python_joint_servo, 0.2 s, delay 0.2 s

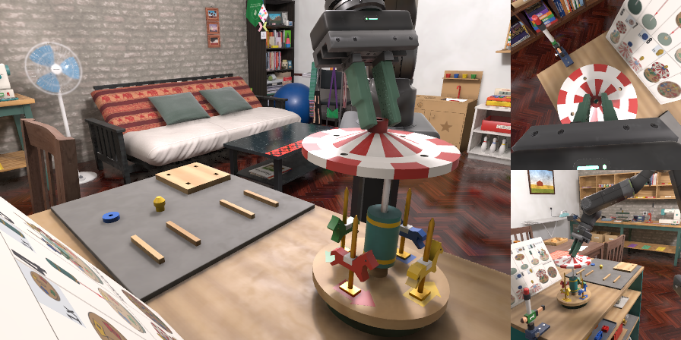R joints 5 40 72 25 45 128, 692 -51 248, 43 26 -87, 53 -85 1, 20. Torso joints 491. Base. Camera 1096 -72 325, -89 -29 -34, -30 95 -3
arm.servo_j([0.094, 0.702, 1.260, 0.435, 0.793, 2.240])
arm.gripper.move(0.020)
torso.move(0.491)
base.move(0.000, 0.000, 0.000)

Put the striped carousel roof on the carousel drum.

arm.servo_j([0.061, 0.703, 1.271, 0.428, 0.770, 2.268])
arm.gripper.move(0.012)
